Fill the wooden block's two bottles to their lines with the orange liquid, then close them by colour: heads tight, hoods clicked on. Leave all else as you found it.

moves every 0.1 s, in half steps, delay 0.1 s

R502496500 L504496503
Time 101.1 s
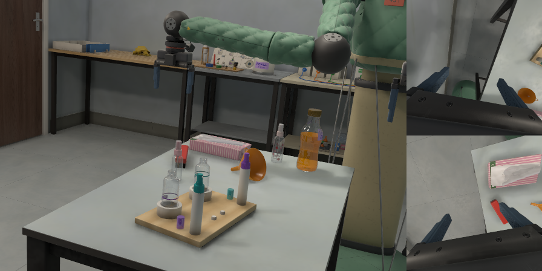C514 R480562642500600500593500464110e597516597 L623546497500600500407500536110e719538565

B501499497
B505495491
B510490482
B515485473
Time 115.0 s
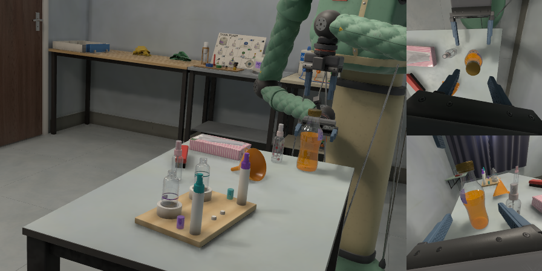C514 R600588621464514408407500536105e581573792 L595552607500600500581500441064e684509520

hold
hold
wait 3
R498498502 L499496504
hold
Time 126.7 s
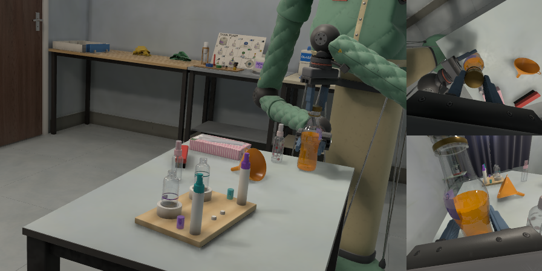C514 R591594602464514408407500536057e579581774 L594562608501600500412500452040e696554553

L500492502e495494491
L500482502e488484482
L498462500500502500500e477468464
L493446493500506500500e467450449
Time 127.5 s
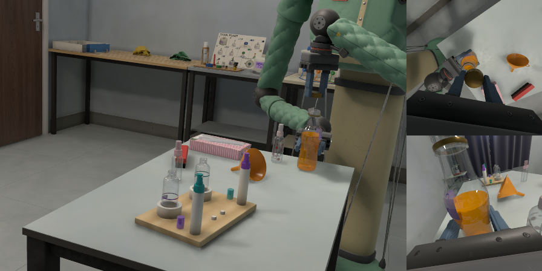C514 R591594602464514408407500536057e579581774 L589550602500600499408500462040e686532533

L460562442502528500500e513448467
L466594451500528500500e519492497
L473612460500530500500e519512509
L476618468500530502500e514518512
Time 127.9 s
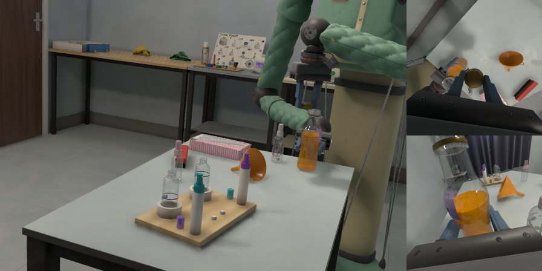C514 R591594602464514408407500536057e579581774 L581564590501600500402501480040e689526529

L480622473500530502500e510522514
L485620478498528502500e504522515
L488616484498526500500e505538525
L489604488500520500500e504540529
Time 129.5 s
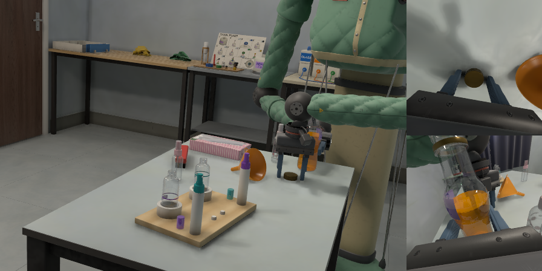C514 R592594602464514408407500536057e579581774 L576611582500600500401500511058e692538538

L500478500
L499460490502494500500
L499446478506486501540e508478483
L494436453510472503540e519472480
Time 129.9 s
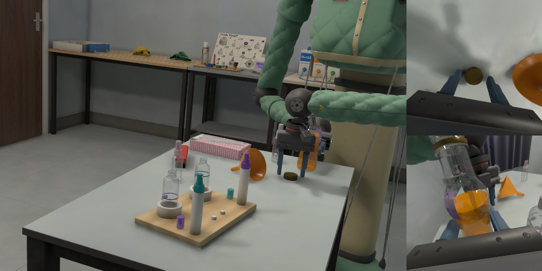C514 R591594602464514408407500536057e579581774 L576606581500600501400500508058e693535536

L485432433513460506540e523474483
L464428424517448506540e512482488
L445430432519444507529e493494495
L422436463519440507500e465510505
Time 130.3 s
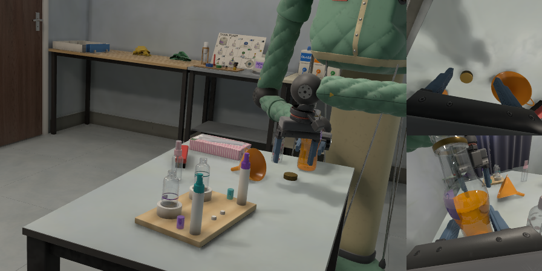C514 R592594602464514408407500536057e579581774 L571592567494599511403497478109e695532533

L409448502519442507500e445524515
L404464535519444509500e436538525
L416480555517450508500
L440492556511462506500
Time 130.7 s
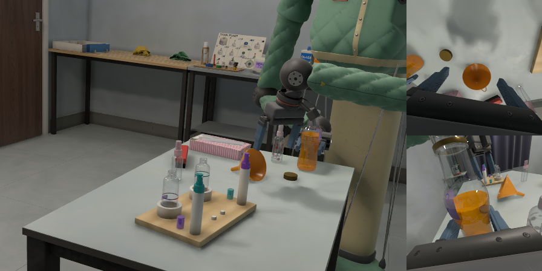C514 R591594602464514408407501536057e579581774 L553583568483596520419499441110e685538538

L466498542508476503500
L485498522
hold
hold
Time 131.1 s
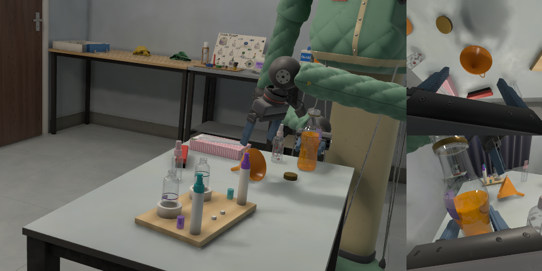C514 R591594602464514408407500536057e580581774 L546583575478595522429500429110e681542541

hold
hold
hold
L500498502500498500500
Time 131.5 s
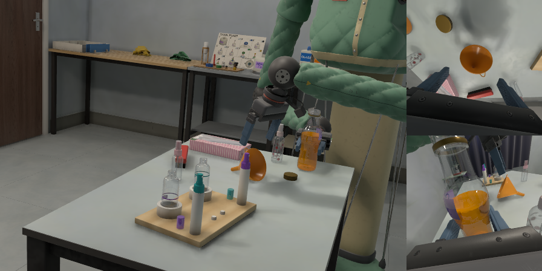C514 R591594602464514408407500536057e580581774 L546583575478595522429500430110e681542541

hold
hold
L502506502
L502518502
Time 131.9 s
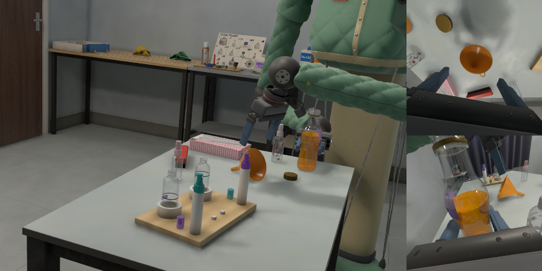C514 R591594602464514408407500536057e579581774 L546584575478595522430500429110e681542541

L500538502
L500550500500500502500
L500560500e502516512
L500560500e500514512
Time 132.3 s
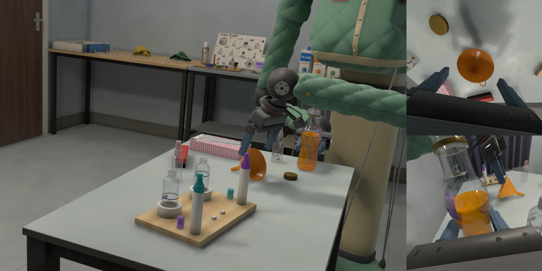C514 R591594602464514408407500536057e579581774 L546594575477595522430500429110e683545544

L500554502
L501546504
L502530502
L502514500
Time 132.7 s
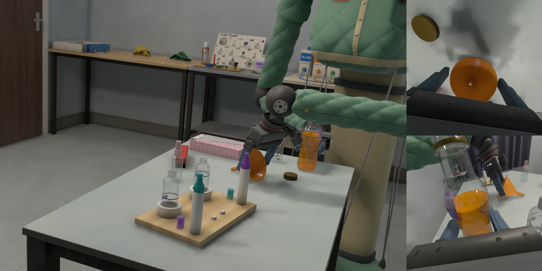C514 R591594602464514408407500536057e579581774 L546604575477595522430500429110e683548546

L500504500
L500500502
hold
L502498502500500500476
hold
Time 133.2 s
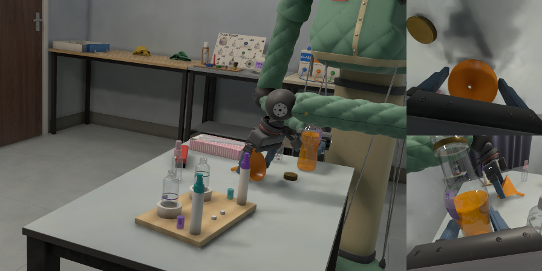C514 R591594602464514408407500536057e579581774 L546605575477595522430500429110e683548547

L500496502
L500496502
hold
hold
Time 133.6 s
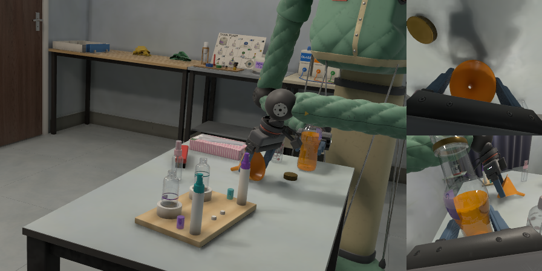C514 R591594602464514408407500536057e579581774 L546605575477595522430500429089e683548547

L500488502
L500478502
L498458500498504500500
L497442495494510501500
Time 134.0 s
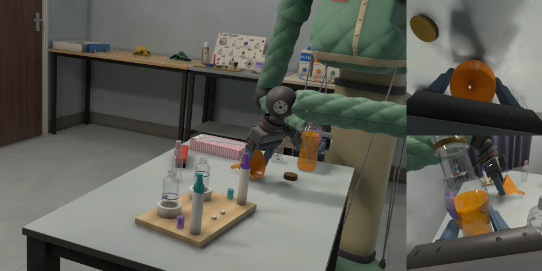C514 R591594602464514408407500536057e579581774 L546601575478595522429500430088e683547546

L490426484487520506500e482462467
L482416471481534509500
L470412453472546514500
L460416442468554516500
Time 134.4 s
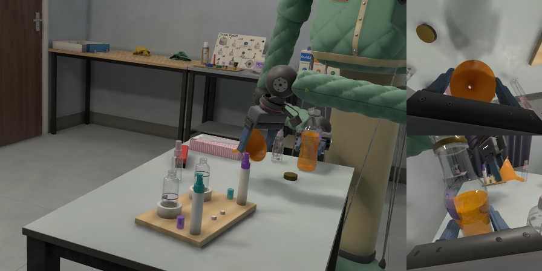C514 R591594602464514408407500536057e579581774 L542585569475596514416486448088e679538538

L453422431466558515500
L448426424463560517500e466432457
L445434418463560517500e469434461
L443438417463560517500e472438466
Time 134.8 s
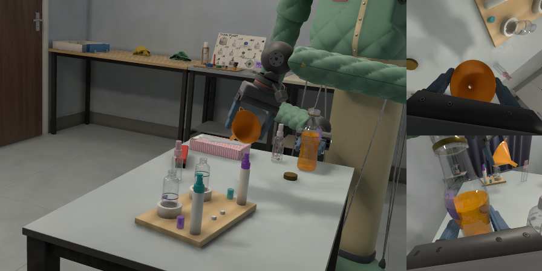C514 R591594602464514408407500536057e579581774 L532570553467594502406468492088e673525529

L439442415463562517500e474444472
L439448417463560517500e475450476
L437450413461560519500e476454481
L437454413461562519500e476458483
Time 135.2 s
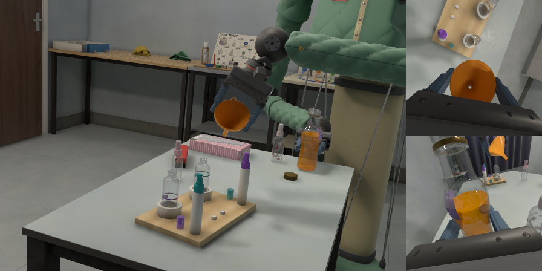C514 R591594602464514408407500536057e580581774 L519560535455589495418461541088e669514524

L436458410463562519500e472462486
L433462412463560517500e467466489
L435468414463560517500e462470495
L437478415463560517500e458476498
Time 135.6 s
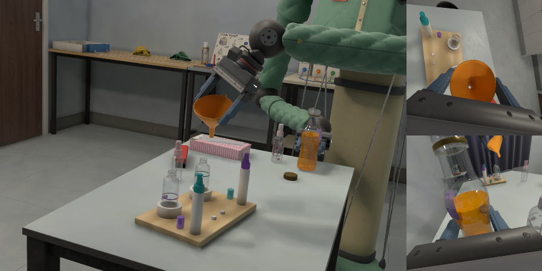C514 R591594602464514408407500536057e580581774 L505553517442581496449468580088e663506521

L439486415463558517500e453482504
L442498423465554517500e445482504
L447510432468552516500
L452526437470550516500
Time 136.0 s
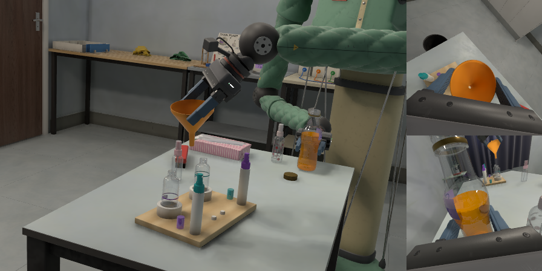C514 R591594602464514408407500536057e580581774 L493553499432573502489487599088e654502522

L465530459476540513500
L481526477483526508500
L493514493491512505500
L498504502496504501500
